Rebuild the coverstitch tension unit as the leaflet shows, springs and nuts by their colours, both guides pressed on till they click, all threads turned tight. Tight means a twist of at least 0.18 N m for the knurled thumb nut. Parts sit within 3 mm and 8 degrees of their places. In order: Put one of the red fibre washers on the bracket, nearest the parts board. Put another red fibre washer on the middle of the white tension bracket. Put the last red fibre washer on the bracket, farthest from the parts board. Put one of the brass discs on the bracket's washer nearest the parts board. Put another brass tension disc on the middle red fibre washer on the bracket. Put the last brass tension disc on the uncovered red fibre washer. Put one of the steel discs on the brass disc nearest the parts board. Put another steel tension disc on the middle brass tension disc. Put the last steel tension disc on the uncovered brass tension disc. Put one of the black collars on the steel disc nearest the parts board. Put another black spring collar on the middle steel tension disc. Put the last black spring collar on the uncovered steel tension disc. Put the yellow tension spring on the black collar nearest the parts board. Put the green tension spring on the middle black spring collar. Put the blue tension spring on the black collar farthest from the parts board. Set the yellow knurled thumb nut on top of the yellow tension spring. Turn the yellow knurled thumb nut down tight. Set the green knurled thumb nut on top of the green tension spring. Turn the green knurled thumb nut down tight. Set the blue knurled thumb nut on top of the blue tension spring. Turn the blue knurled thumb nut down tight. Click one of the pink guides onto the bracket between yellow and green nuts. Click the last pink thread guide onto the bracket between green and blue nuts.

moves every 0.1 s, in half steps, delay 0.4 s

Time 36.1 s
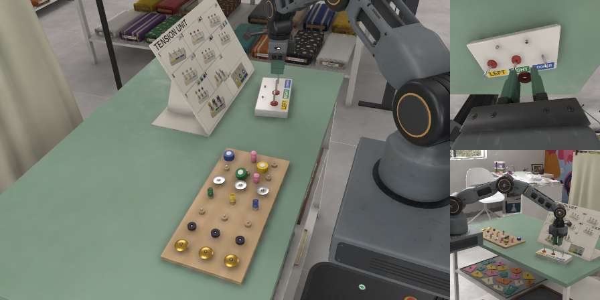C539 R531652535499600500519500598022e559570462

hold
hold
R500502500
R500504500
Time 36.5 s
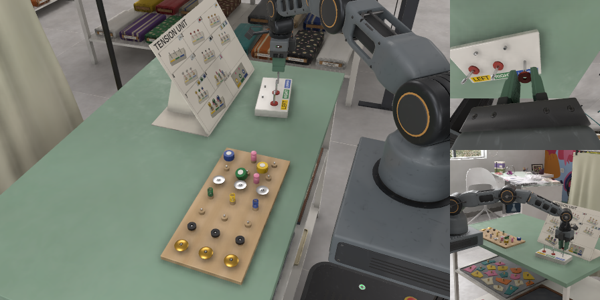C539 R533656542499600500519500598022e560581466

R500508500
R500510500
R500510500
R500510500
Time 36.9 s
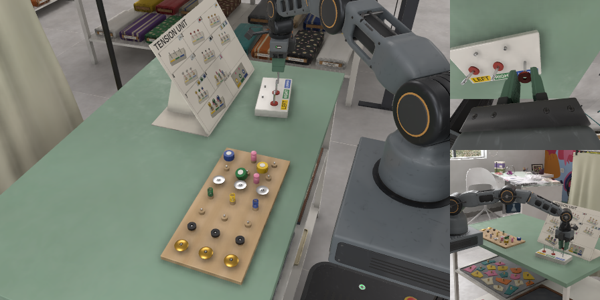C539 R533656542499600500519500598022e560581466

hold
hold
hold
hold
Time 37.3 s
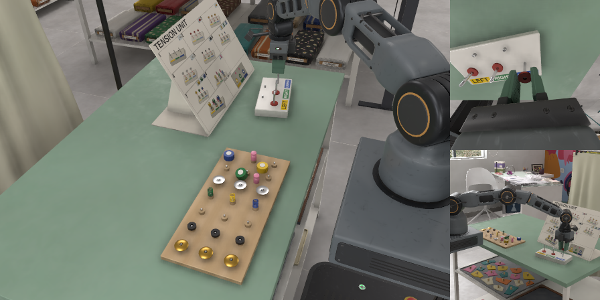C539 R533657542499600500519500598022e560582466

hold
R500514500
R500528500
R500542500
R500542500
R500536500
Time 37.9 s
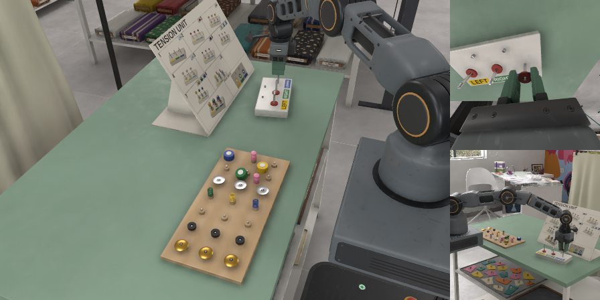C539 R533659542499600500519500598022e560583466

R500524500500500500515
R500512500
R500504500
hold
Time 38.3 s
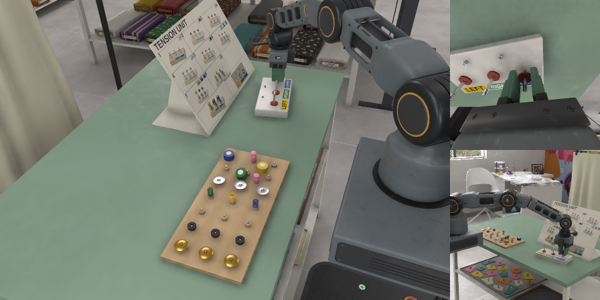C539 R533666542499600500519500598022e560587467

hold
hold
R500494500
R500468500
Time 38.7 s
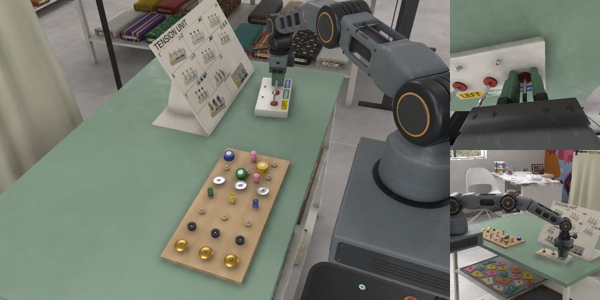C539 R533669542499600500519500598023e559590467

R499436498
R494418487
R487420471
R474444439
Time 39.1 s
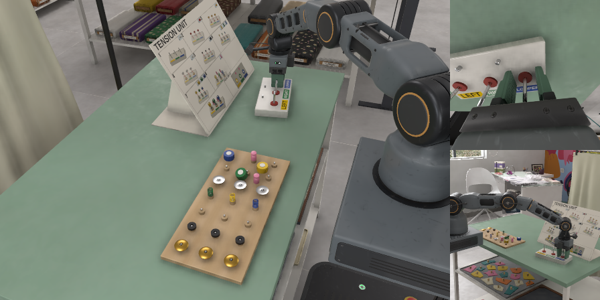C539 R533669542499600500519500598037e559590467

R465470412
R458488398
R457492396
R457494396
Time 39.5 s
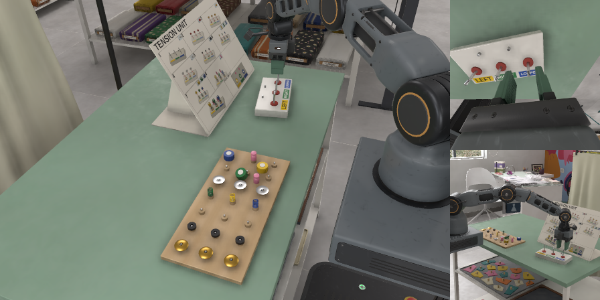C539 R532654540499600501519500598037e559576464

R458496398
R458498398
R458498398
R457498396
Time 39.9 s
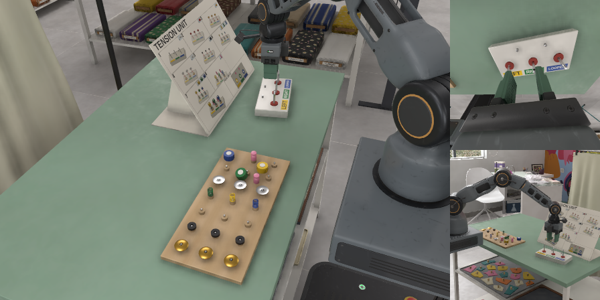C539 R524650520499600501519500598037e556557454

R458500398
R458500398
R458500398
R458502398
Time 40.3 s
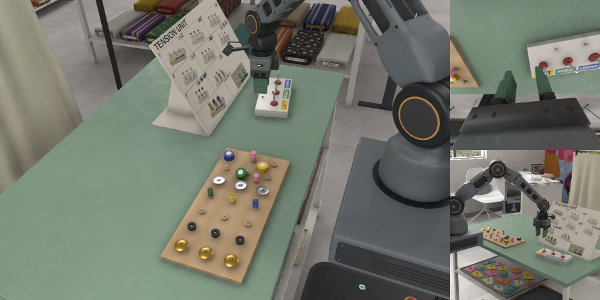C539 R515649499499600501519500598037e552547443

R458504398
R458502398
R458502398
R459504400
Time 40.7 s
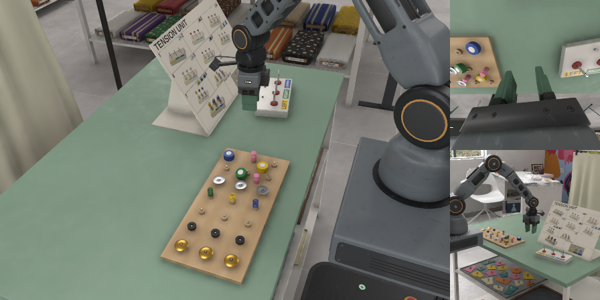C539 R507649480499600500519500598037e548541432

R457506401
R456506399
R456506399
R458506398
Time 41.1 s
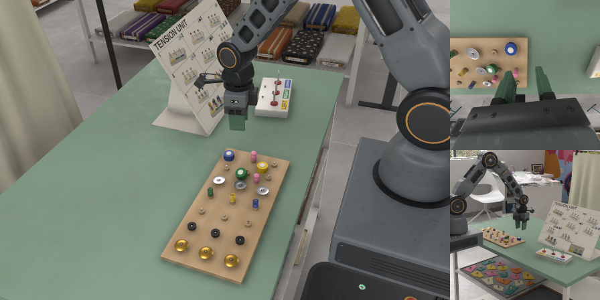C539 R498650456499600500519500598037e544537422

R458508398
R458510398
R456512399
R457514401
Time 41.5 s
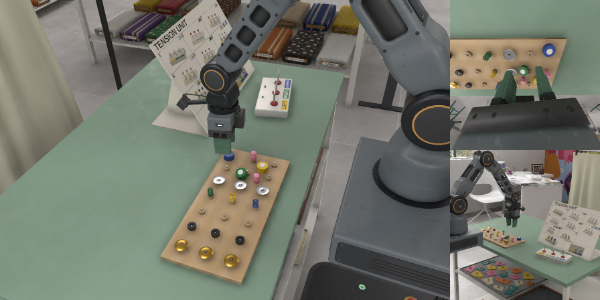C539 R489651435499600500519500598037e540537413

R457516401
R457518401
R457522401
R460530408
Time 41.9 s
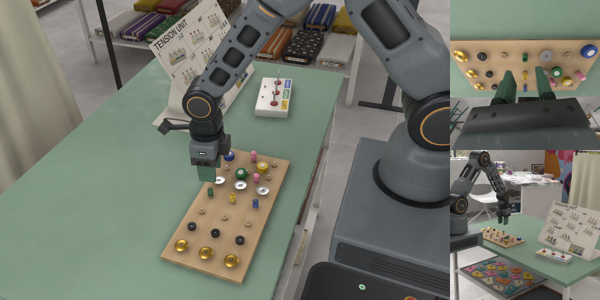C539 R480653413499600500519500598037e534538403

R464536420
R476538447
R487534473
R496522491
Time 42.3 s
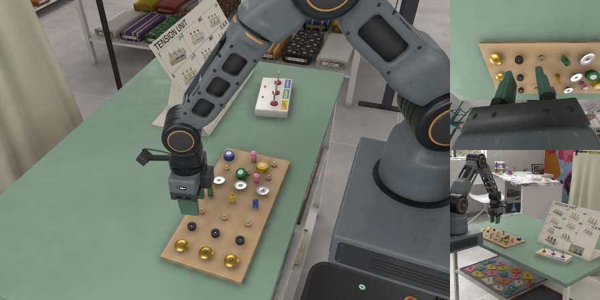C539 R472657392499600500519500598037e528543393

hold
hold
hold
hold
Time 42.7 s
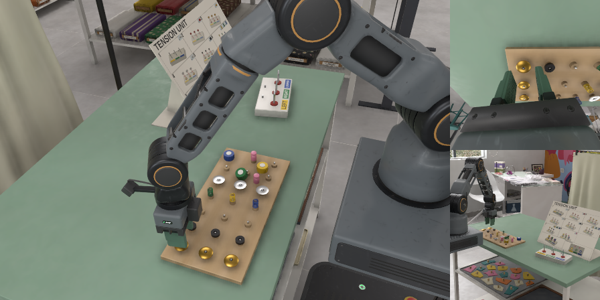C539 R467664380500600500519500598037e522550386

R498508501
R498516501
R499522503
R499522503
R500518500
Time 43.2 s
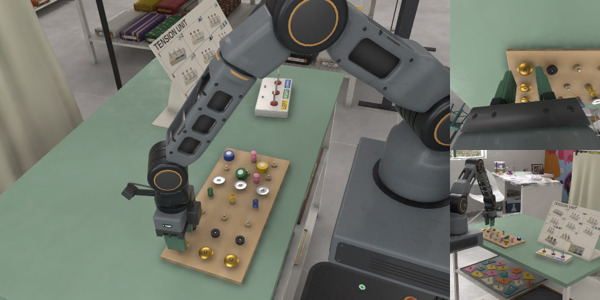C539 R466665380499600499519501598037e522551386

R499512498
R500506500
hold
hold
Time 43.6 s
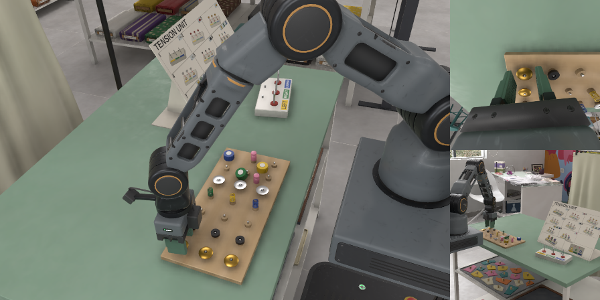C539 R466669380499600499519501598037e520554386

R500500500500500500486
hold
hold
hold
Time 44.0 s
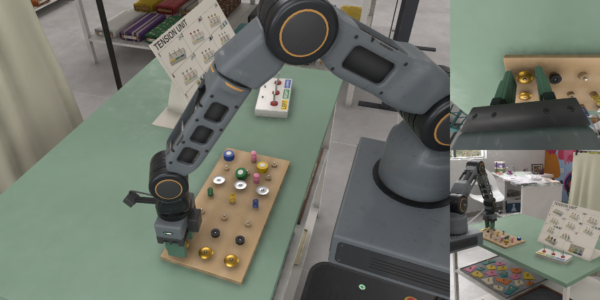C539 R466671380499600499519501598037e519555386

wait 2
R501496502
R503476505
R507454514
R522446543
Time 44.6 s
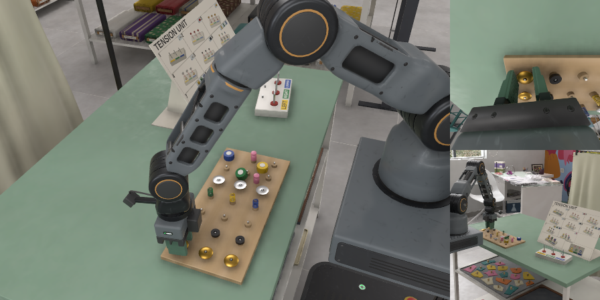C539 R466671380499600499519501598029e519555386

R534450572
R544460592
R548468599
R549476601
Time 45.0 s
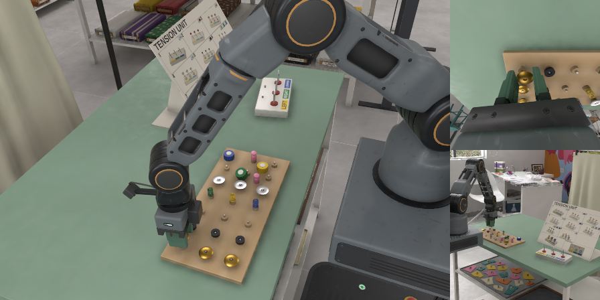C539 R467665382499600499519501598028e522552387

R547480602
R548484604
R548488604
R549490603
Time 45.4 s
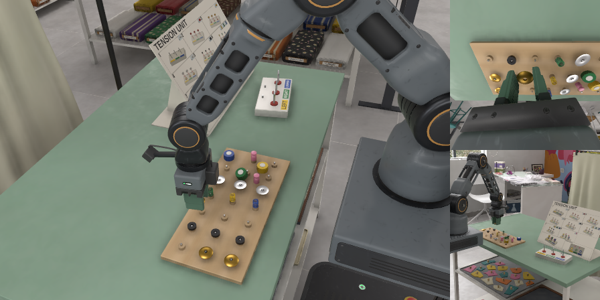C539 R476657401499600499519501598028e530542396

R549492603
R549492605
R549494605
R548494604
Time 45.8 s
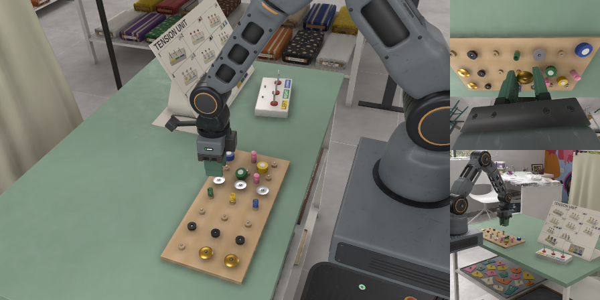C539 R486654423499600499519501598028e536538407

R548496604
R549498605
R549498605
R547498606
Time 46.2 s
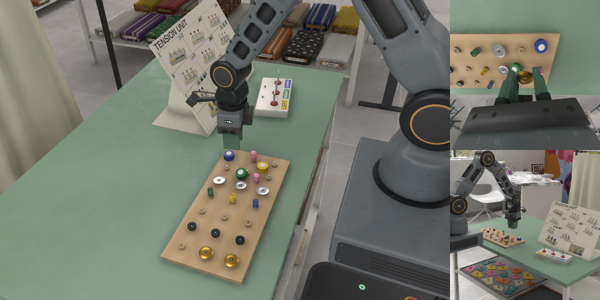C539 R496652444499600499519501598028e542536416

R547500606
R549504605
R549504605
R548504604
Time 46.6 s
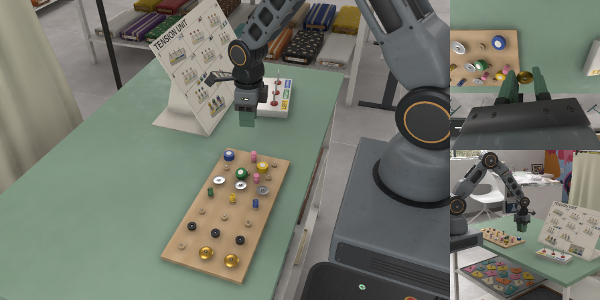C539 R506651466499600499519501598028e547538426

R548506604
R546510600
R542512593
R531518570
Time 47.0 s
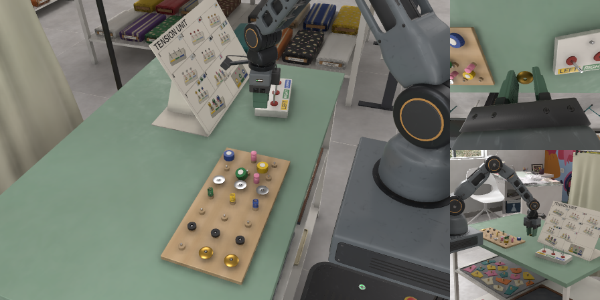C539 R516652488499600500519501598028e552542437

R519520542
R507514519
R503506505
hold
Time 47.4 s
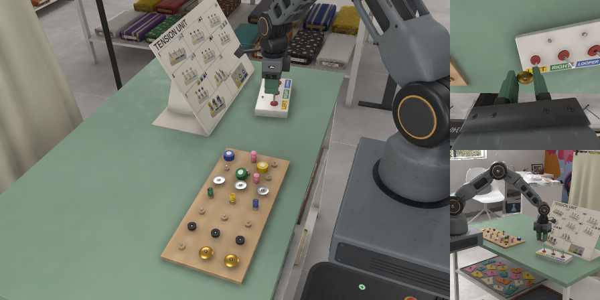C539 R525653508499600500519501598028e556550448

hold
R497502499
R497504499
R497508499
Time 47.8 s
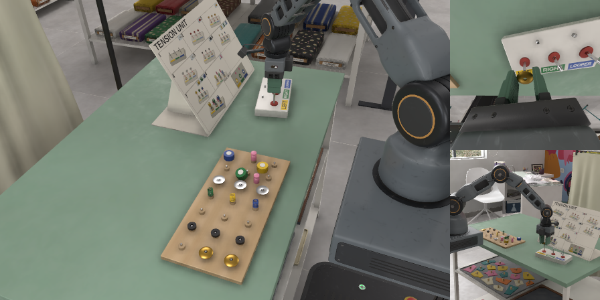C539 R527656511499600500519500598028e557554451

R498508501
R500510500
R500508500
R502506499
R500502500
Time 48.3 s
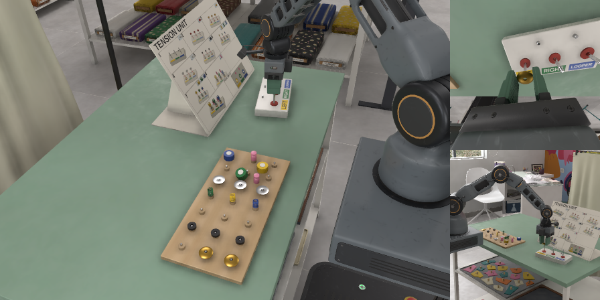C539 R526657511499600500519500598028e556554452

hold
hold
R500512500
R500526500
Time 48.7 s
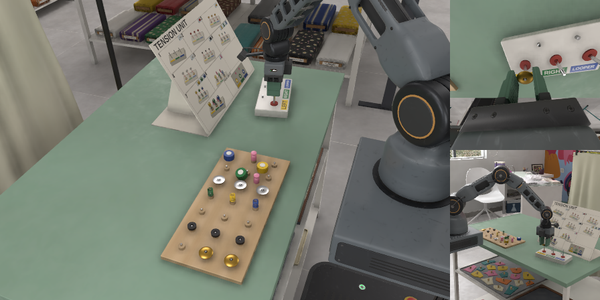C539 R526659511499600500519500598028e556555452

R500538500
R500538500
R500532500
R500522500500500500510
R500510500
